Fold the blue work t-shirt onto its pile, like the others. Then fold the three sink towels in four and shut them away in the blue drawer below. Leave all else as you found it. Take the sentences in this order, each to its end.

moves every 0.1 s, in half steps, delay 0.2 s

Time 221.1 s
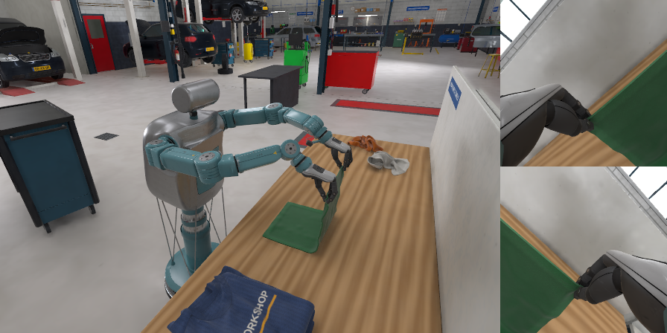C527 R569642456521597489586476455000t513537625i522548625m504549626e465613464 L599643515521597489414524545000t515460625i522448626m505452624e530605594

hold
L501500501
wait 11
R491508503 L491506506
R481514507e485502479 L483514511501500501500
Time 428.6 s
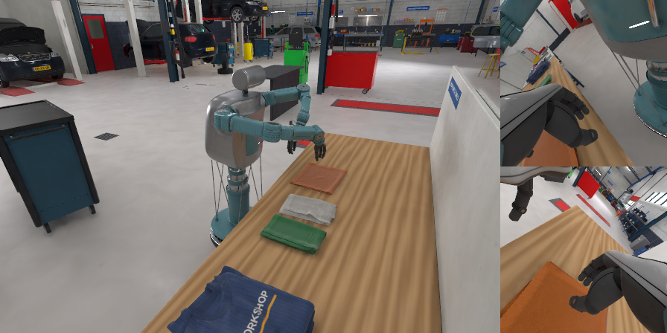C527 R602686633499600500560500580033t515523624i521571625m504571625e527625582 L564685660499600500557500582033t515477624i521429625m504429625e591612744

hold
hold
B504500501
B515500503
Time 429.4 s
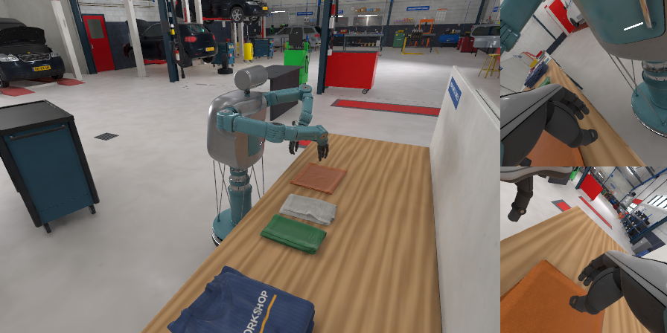C527 R610685630500600500558500582033t515523624i521571625m504571625e539625577 L572686657500600500558500581033t515477624i521429625m504430625e601612740

B549498511
B539498509
B525499505
B510500502
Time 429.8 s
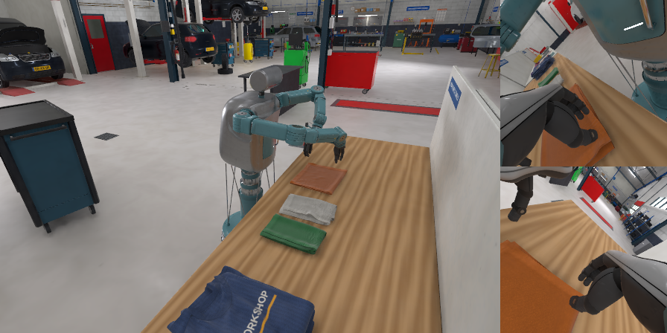C527 R632686623499600500555500584033t515523624i521571625m504571625e561625568 L593686649499600500555500583033t515477624i521429625m504430625e617612733

hold
hold
hold
hold
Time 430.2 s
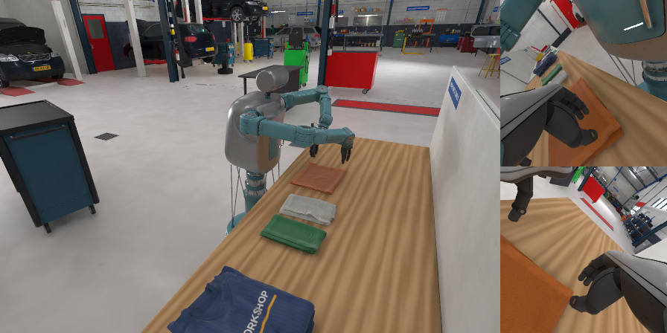C527 R636686623500600500554500584033t515523624i521571625m504571625e564625568 L597686648500600500555500584033t515477624i521429625m504430625e619612732

hold
hold
R500512500 L499512499
R499524499 L497524494500498500500
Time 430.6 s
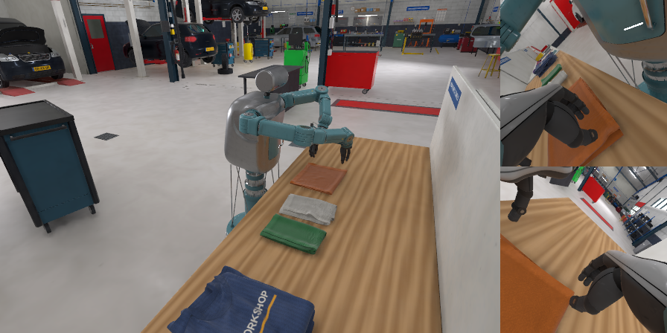C527 R636686623500600500554500584033t515523624i521571625m504571625e564625568 L597686648499600500555500584033t515477624i521429625m504429625e619612732

R496540499500498500500 L497540491
R496548499 L496548490500498500500
R494550500500498500500 L496550490499498499500
R497544500499498499500 L496544490499496499500e506514477
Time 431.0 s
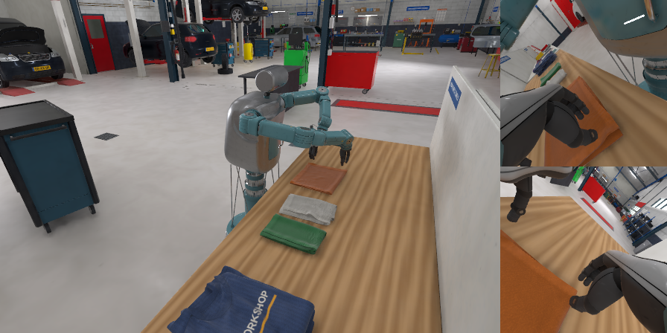C527 R636692622499600500554500584033t515523624i521571625m504571625e563630568 L596692646499600500554500584033t515477624i521429625m504429625e621616729

R499534499499498499500 L496534493
R499526499 L497524494
R499512499 L497514497
hold
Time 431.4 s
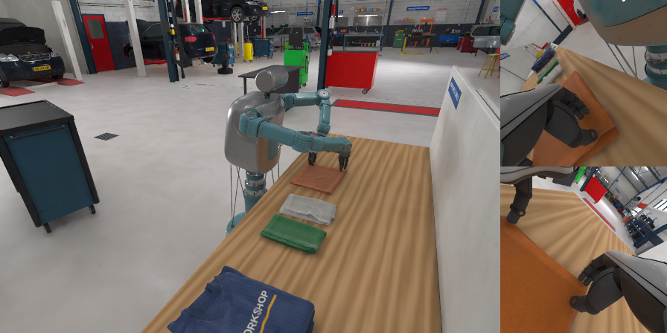C527 R635700622500600500553500585033t515523624i521571625m504571625e563635569 L595700645500600500552500585033t515477624i521429625m504429625e622619725

R500500500
hold
hold
R500504500 L501502499
R500510500 L503508500
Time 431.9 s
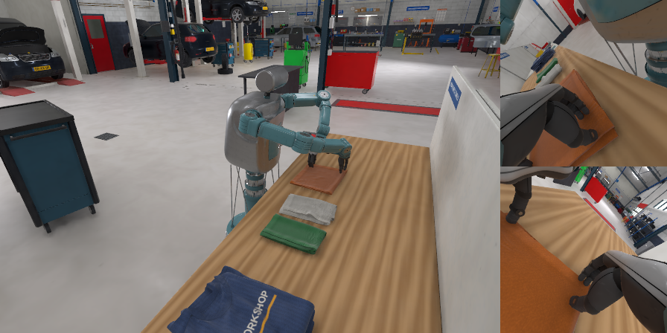C527 R635701622500600500553500585033t515523624i521571625m504571625e563635569 L595702644500600500552500585033t515477624i521429625m504430625e622619725

R500514500 L501512501
R499514501500498500500 L501512501
R499512501 L500512500
R500508500
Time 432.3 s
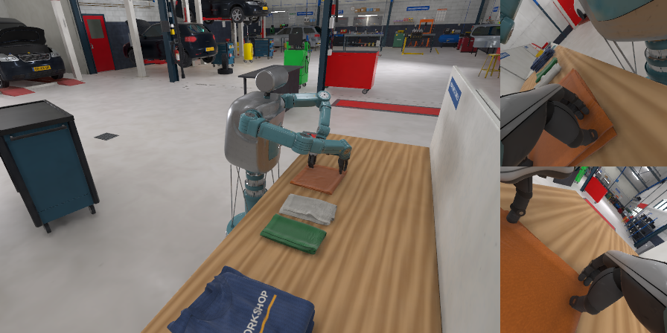C527 R635703622500600500552500585033t515523624i521571625m504571625e563636570 L595703644500600500552500585033t515477624i521429625m504429625e622620725

R499506499501500501500 L501506501
L501506501503500500500
R499508501 L501504501
Rm500501500 Lm500499500
